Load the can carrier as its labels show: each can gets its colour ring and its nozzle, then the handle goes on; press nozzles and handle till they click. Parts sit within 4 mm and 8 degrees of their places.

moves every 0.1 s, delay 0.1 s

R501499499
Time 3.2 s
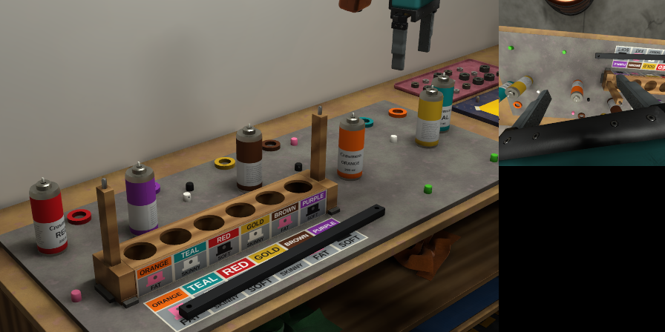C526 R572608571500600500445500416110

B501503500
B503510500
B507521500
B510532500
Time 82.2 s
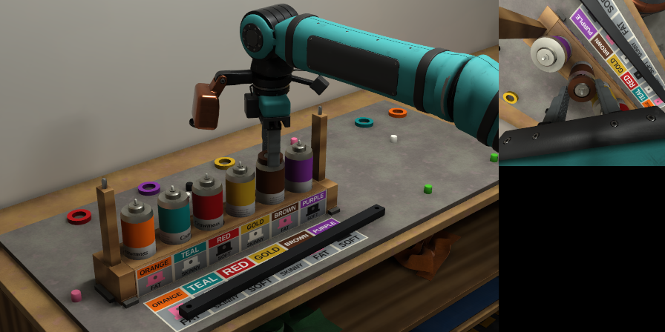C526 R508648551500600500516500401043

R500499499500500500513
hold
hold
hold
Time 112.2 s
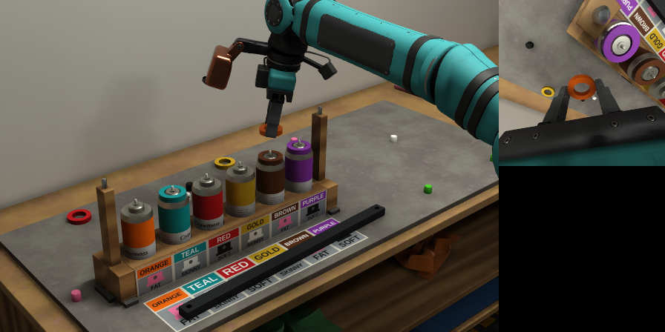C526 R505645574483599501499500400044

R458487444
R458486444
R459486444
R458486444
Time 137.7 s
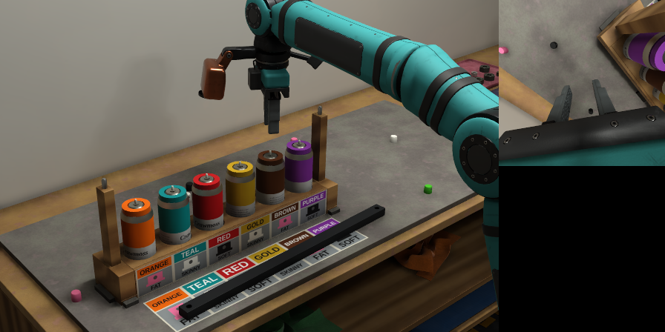C526 R511653596499600499516499401036

R518523558
R518523558
R518523558
R517523557
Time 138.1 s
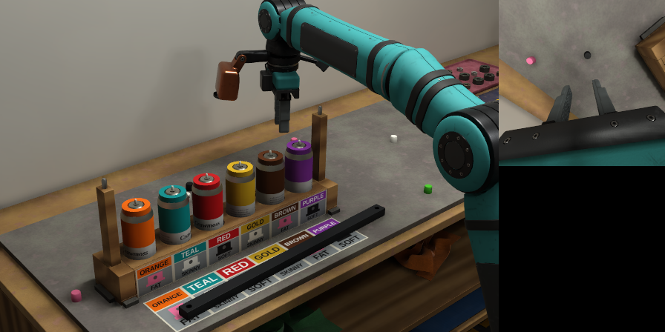C526 R517661617499600499516499401036

R517522556
R515520549
R513515539
R508509525
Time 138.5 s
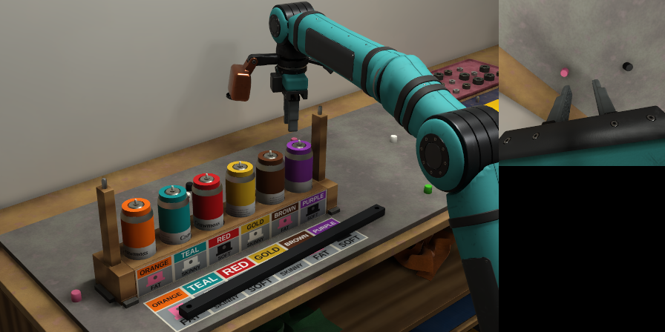C526 R523669636499600499516499401036

hold
hold
hold
hold
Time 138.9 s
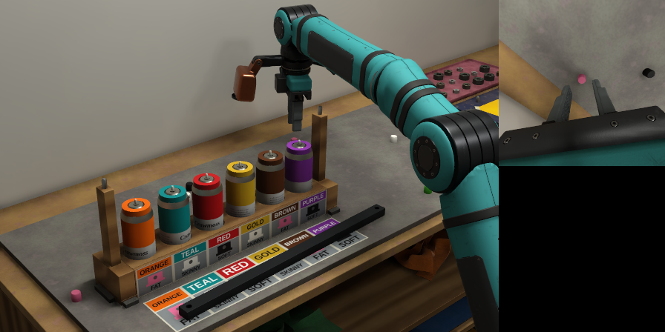C526 R524671640500600500516500401036

hold
hold
R500498498
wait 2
R500509498
R500519499
R500524499
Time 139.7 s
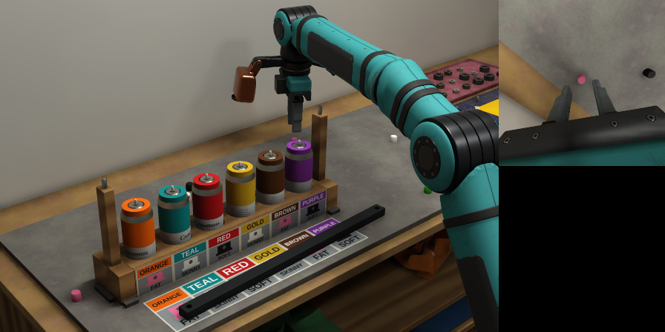C526 R524673640500600500516500401036

R500520499
R500515498
R500511498
hold
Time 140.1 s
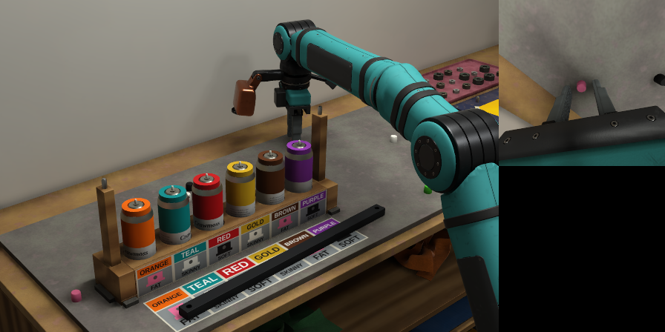C526 R524681640500600500516500401036

R500502499
hold
R500499499501500500464
hold
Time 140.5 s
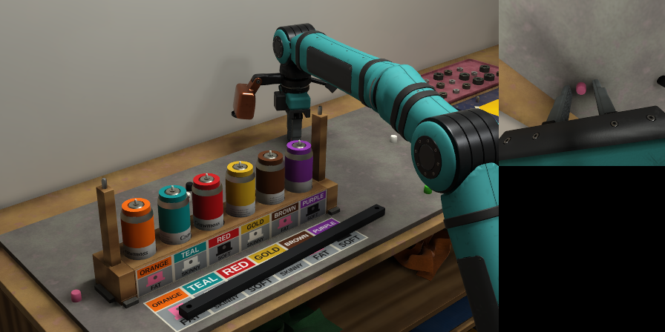C526 R524681640500600500516500401027

hold
hold
R501498499
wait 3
R500488498
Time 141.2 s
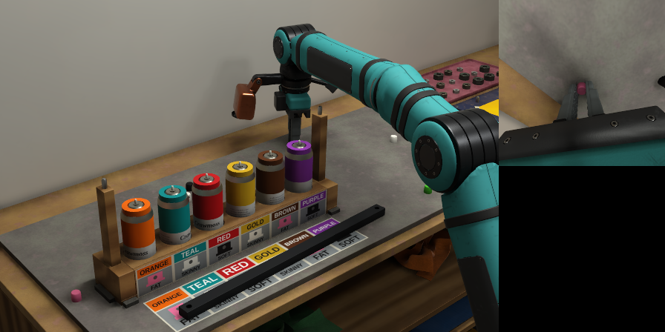C526 R524681640500600500516500401015

R500475495
R498459486
R496449475500501500500
R493448461500502500500
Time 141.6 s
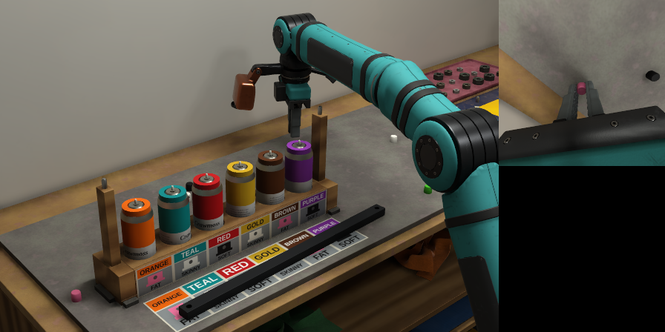C526 R523671637500600500516500401015

R492452450500503500500
R491461441500503500500
R489468436500503500500
R489474434499504500500
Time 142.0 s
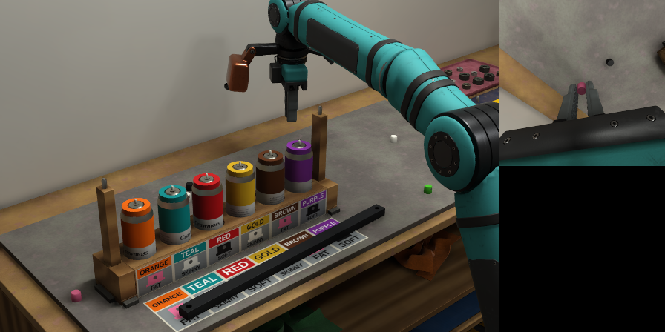C526 R520656619500600501512501401015

R488478432499504500500
R489480432499504500500
R489481431500504500500
R489481431500504500500
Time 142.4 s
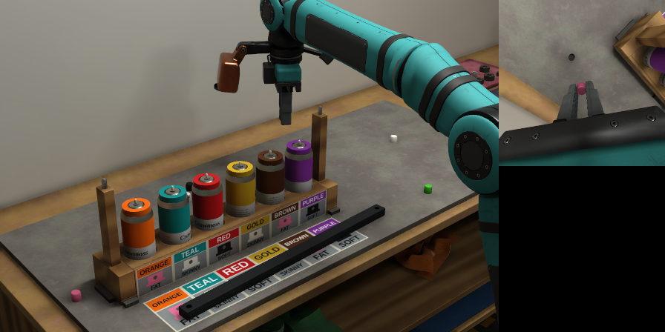C526 R516650596500600500507500400015

R488481431500504500500
R488481431500504500500
R488481431499504501500
R489481431499504501500
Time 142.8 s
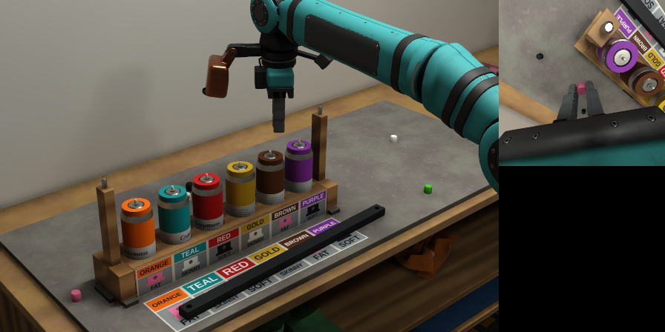C526 R512644573500600501503501400015

R490482434
R491485445500503500500
R493489459
R496493477
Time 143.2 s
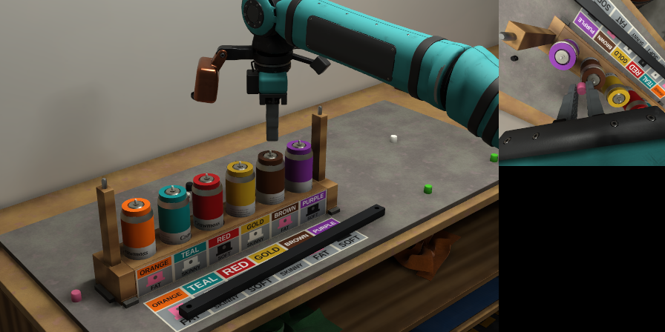C526 R509639554500600501499501400015

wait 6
R501499499
hold
hold
R501505499
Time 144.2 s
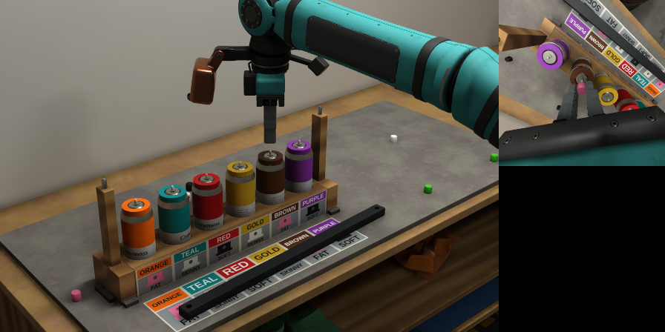C526 R508638551500600500499500400015

R501511499
R501514499
R500513499
R501510499
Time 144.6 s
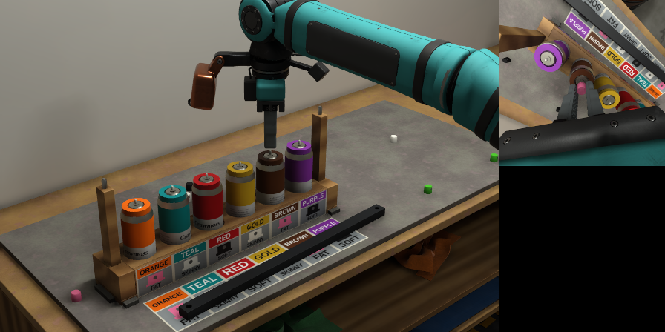C526 R508643551500600500499500400015

R500508499
R501505499
hold
hold
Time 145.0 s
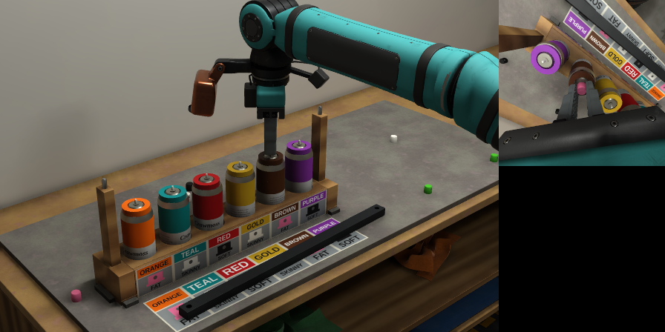C526 R508644551500600500499500400015

R500506499
R500509499
R500511499
R501512499
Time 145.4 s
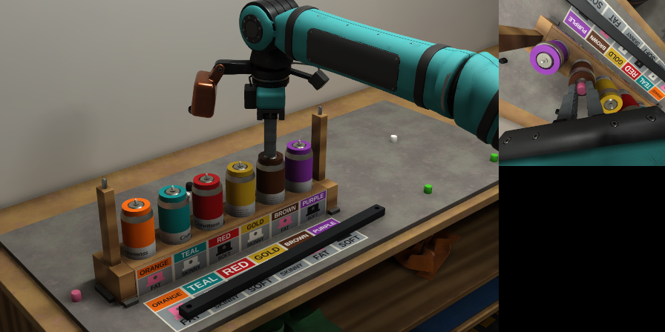C526 R508645551500600501499501400015

R501510499
R501509499
R500504499
R500500499
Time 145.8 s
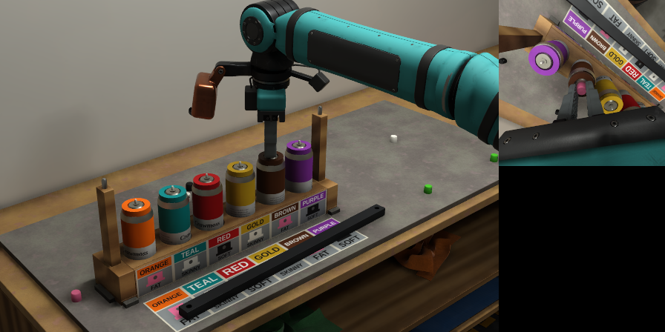C526 R508645551500600501499501400015

R501499499
R501499499
hold
hold
R501499499500500500515
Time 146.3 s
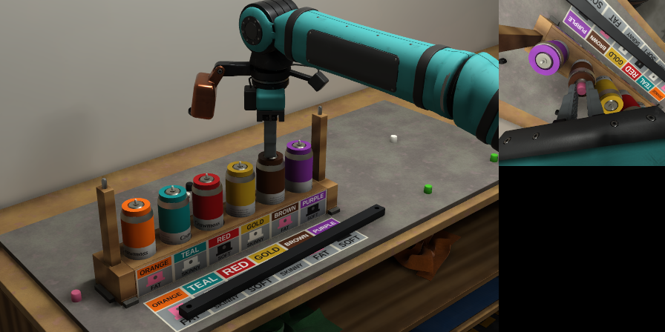C526 R508645551500600500499500400015

hold
hold
hold
R500493499
R500482499
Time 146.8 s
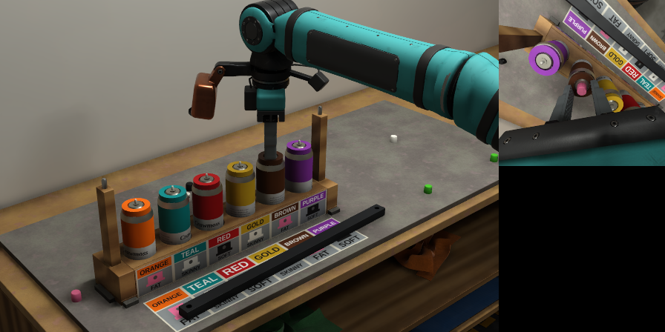C526 R508645551500600500499500400030

R502474506500501500500
R506472517500502500500
R511482533500503500500
R515496548500504500500
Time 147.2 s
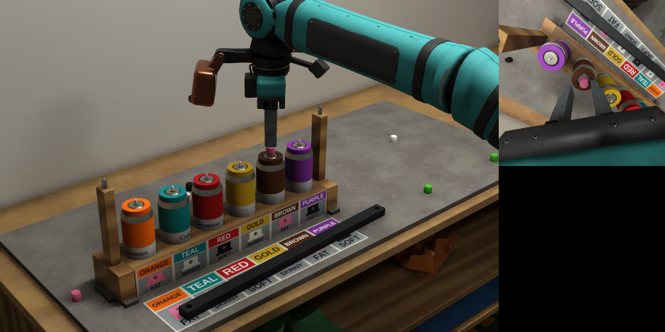C526 R510637556500600500497500400030

R518511558500505500503
R519521562500506500500
R520527562500506500500
R519530560501505500500
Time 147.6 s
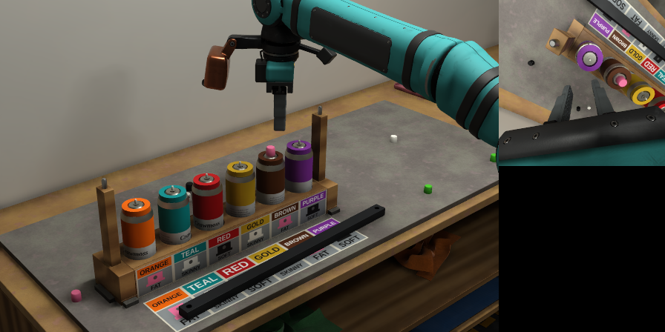C526 R516643577500600499490499400033

R519533559501505500500
R518536557501505500500
R517540553501505500500
R515545548501504499500
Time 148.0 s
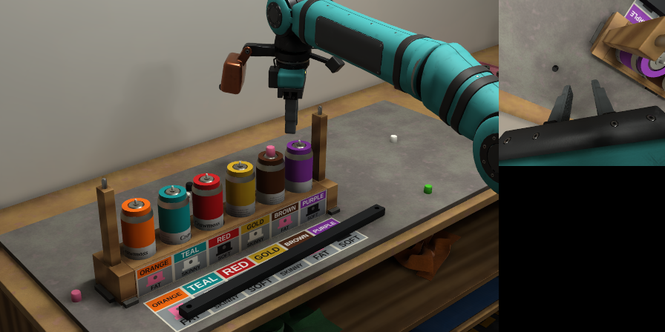C526 R521653595499600500485500401033

R511545537501503499500
R508539524
R504527511500501500500
R502513503
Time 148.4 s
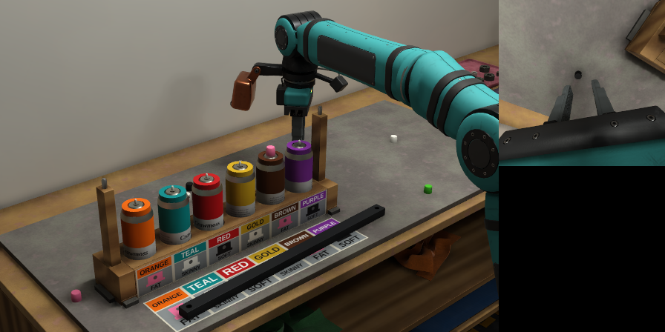C526 R525668607500600500482500402033

hold
hold
hold
hold
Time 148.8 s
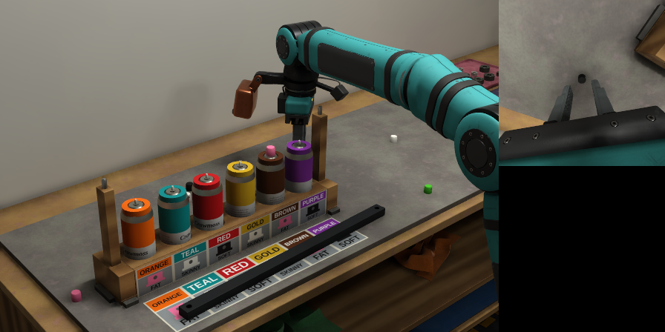C526 R525671608500600500482500402033

R500509499
R500519499
R500524498
R500520498
R501515498
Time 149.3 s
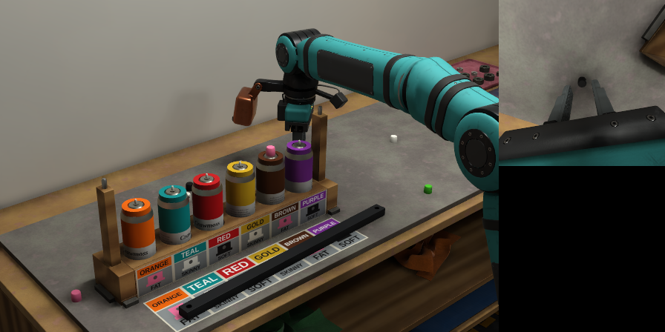C526 R525677608500600500482500402033

R501511499
R501507499
hold
hold
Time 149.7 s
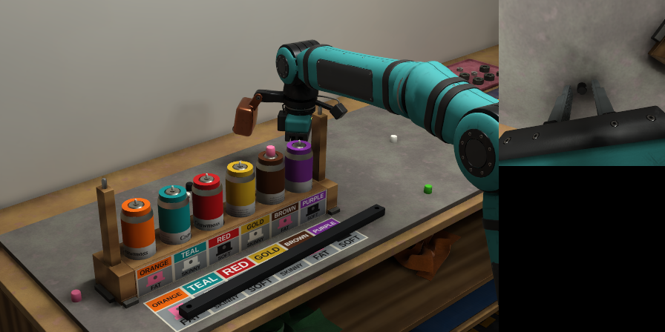C526 R525681608500600500482500402033

R500498499500500500467
hold
hold
hold
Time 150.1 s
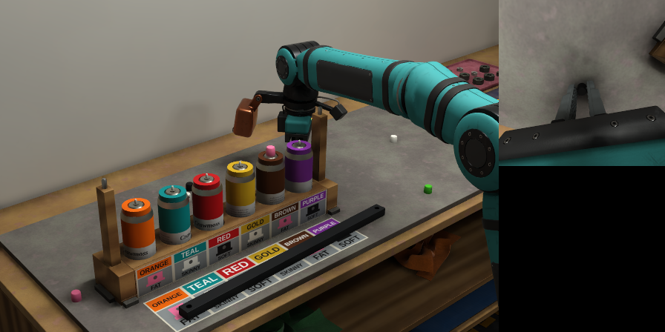C526 R525681608500600500482500402015

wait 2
R500489498
R499479497
R496462495
R492451491
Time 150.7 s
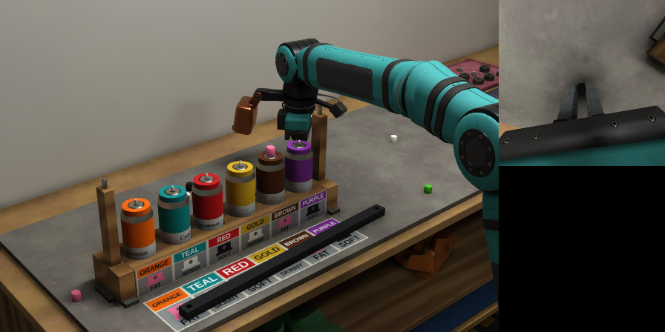C526 R525677607500600500482500402014

R486445484
R481445476
R477450467
R475455460
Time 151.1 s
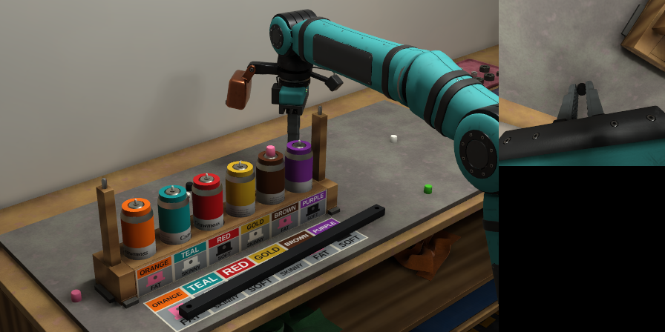C526 R520660602500600500482500402014

R479462452
R485467447
R496472443
R506475441
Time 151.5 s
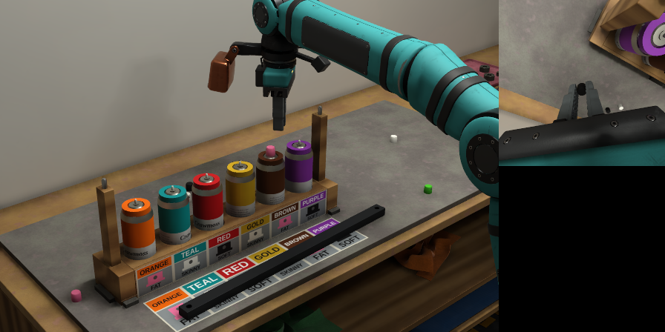C526 R513647586500600500482500402014

R516478443
R523480448
R523484459
R520489470
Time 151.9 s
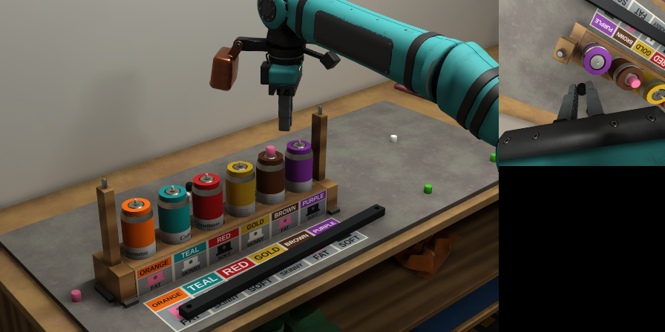C526 R518640568500600500482500402014

R512494483
hold
hold
hold
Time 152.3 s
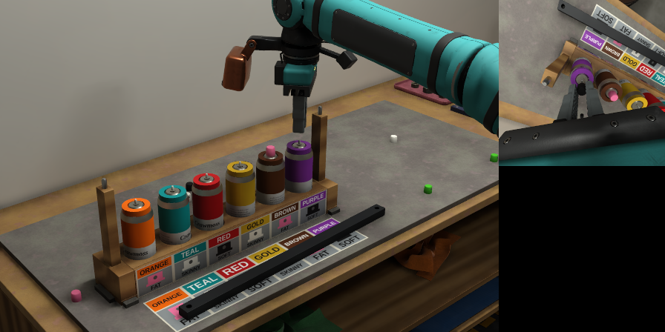C526 R522638562500600500482500402014

R501505499
R501511499
R501514499
R500513499
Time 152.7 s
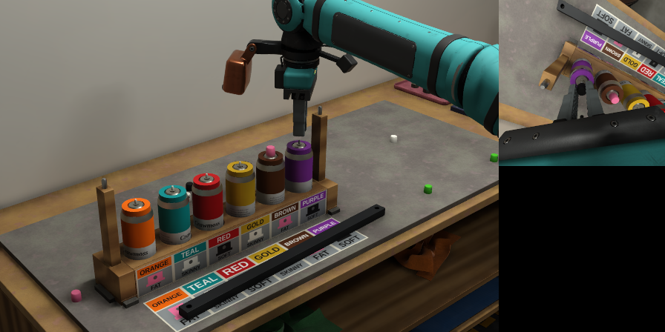C526 R522641562500600500482500402014

R500510499
R500508499
hold
hold
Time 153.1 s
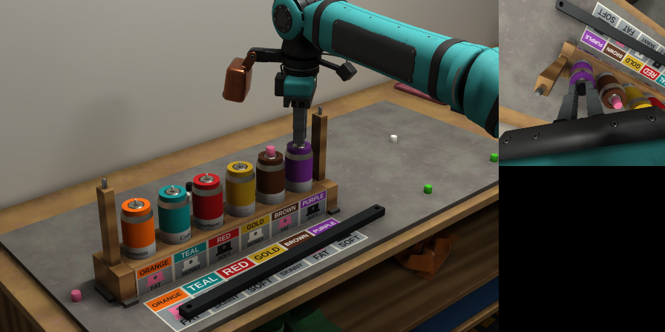C526 R522644562500600500482500402014

hold
R500507499
R500509499
R500511499
R500512499
R500511499
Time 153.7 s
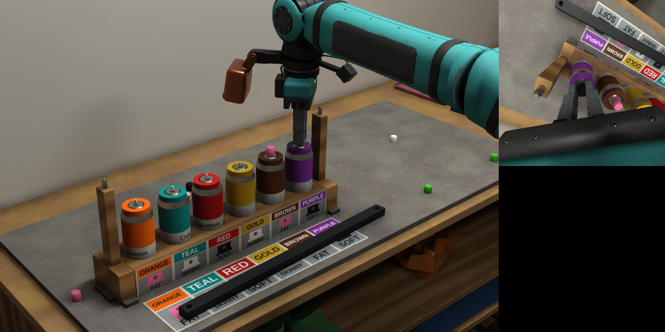C526 R522645562500600500482500402015

R500509499500500500500
R500504499
R500500499
R500499499
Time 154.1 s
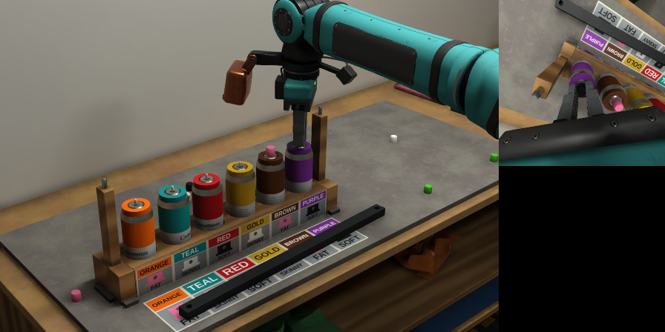C526 R522645562500600500482500402014

R501499499
hold
hold
R500499499500500500516
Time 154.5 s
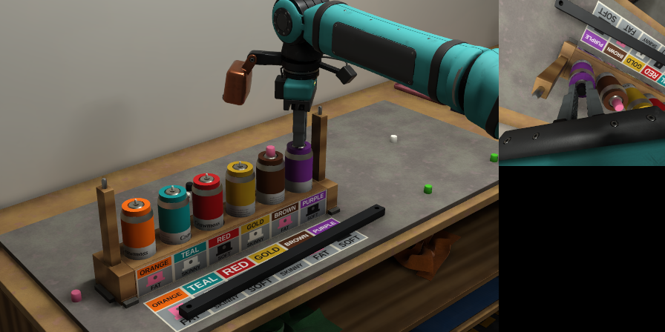C526 R522645562500600500482500402014

hold
hold
hold
R501492499
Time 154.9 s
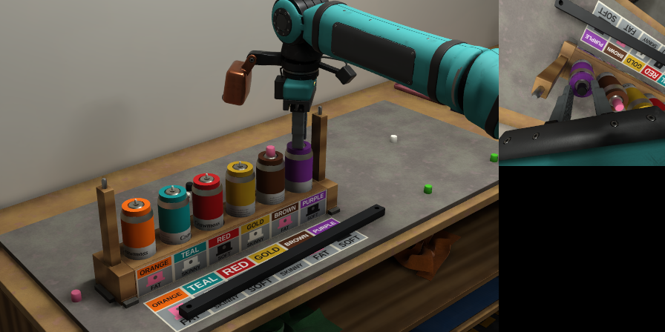C526 R522645562500600500482500402030

R501482499
R503467501
R505452505
R511448513
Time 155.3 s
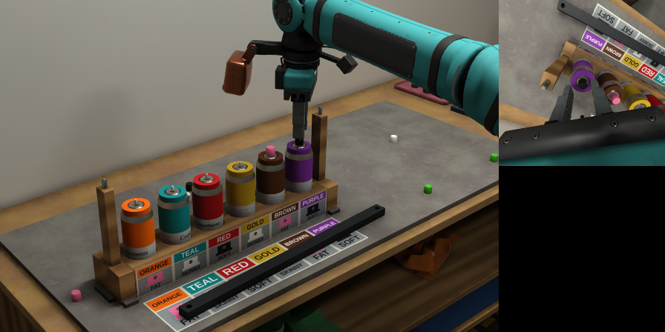C526 R523636563500600500482500402030

R518455523
R526473534
R534493544
R538510549
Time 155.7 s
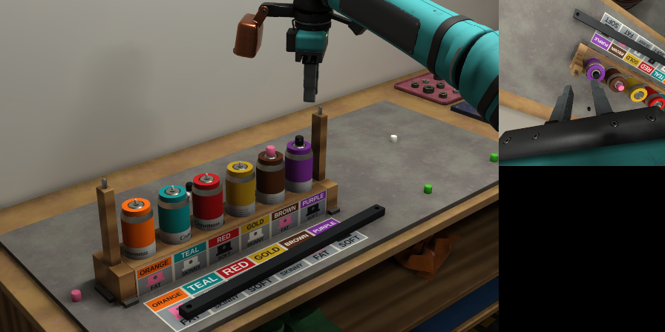C526 R530625574500600500482500402030

R540522551
R539529550500500500503
R538532549
R537533548
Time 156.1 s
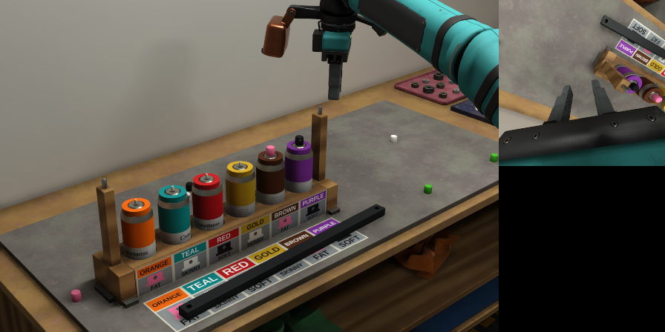C526 R543634591499600499481499402033

R537533548501500499500
R537533548
R537533549
R538533548
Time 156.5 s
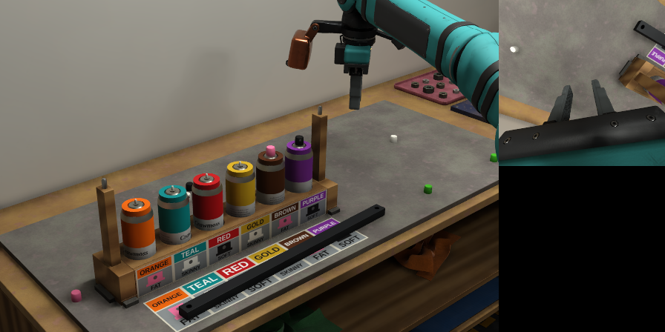C526 R556646608500600499481499402033

R537533548
R537533548
R537533548
R537534548
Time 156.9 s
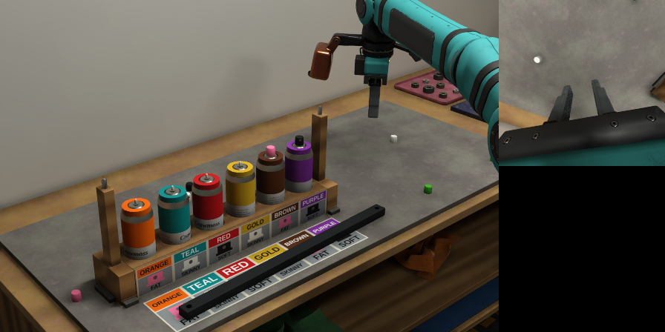C526 R568658625500600500481499402033

R537533547
R532529542
R526523533
R517514521
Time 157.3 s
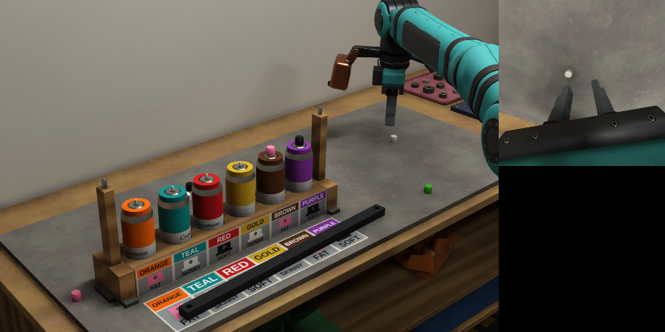C526 R580669640500600499482499402033

R509505510
hold
hold
hold
hold
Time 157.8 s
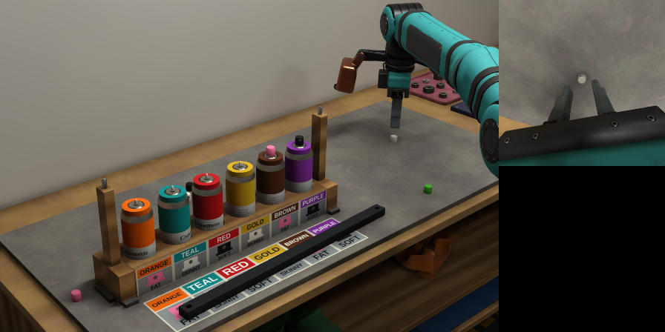C526 R582671643500600500481500402033

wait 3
R500509498
R500519498
R500524498
R500520499
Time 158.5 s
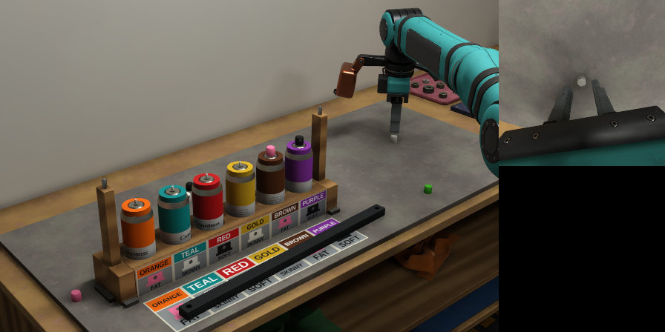C526 R582676643500600500481500402033

R500515498
R500511499
R500507499
hold
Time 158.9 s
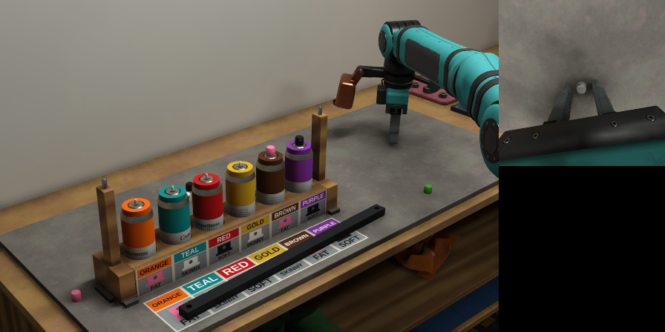C526 R582681643500600500481500402033

hold
R500498498500500500467
hold
hold
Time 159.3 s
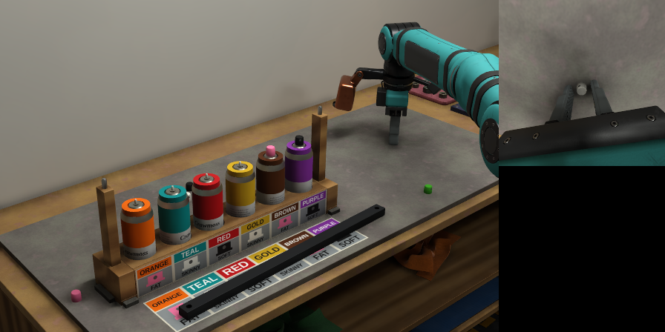C526 R582681643500600500481500402015

hold
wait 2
R500488499
R497477497
R486465490
